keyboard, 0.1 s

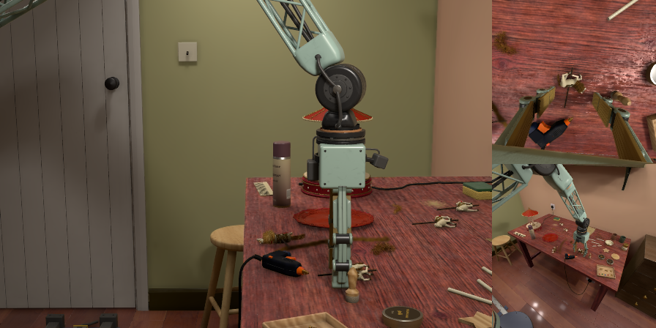R 173 432 1313, 0 100 0, -6 0 -100, 100. Camera 457, 0 17 98, 100 1 0

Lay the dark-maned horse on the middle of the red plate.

> a2 w6 x40
